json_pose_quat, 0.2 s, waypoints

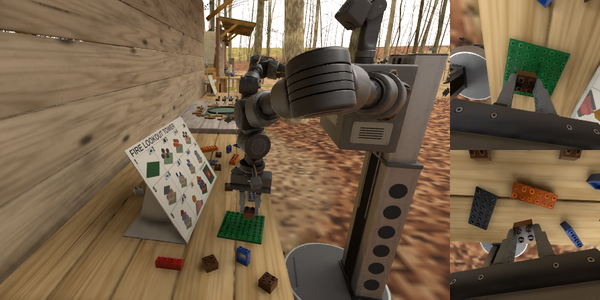R 467 -133 850, 0 0 -100, 39 -92 0, 31. L 404 377 828, 0 0 -100, 100 -4 0, 31. Base. Camera 371 997 1237, 16 -93 -34, -98 -18 1
{"right": {"position": [0.467, -0.133, 0.850], "rotation": [0.000, 0.980, 0.197, -0.001], "gripper": 0.031}, "left": {"position": [0.404, 0.377, 0.828], "rotation": [0.003, 0.721, 0.693, 0.000], "gripper": 0.031}, "base": [0.000, 0.000, 0.000]}

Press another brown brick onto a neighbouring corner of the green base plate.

{"right": {"position": [0.468, -0.133, 0.849], "gripper": 0.000}, "left": {"position": [0.393, 0.400, 0.809], "rotation": [0.001, 0.721, 0.693, 0.001], "gripper": 0.000}}
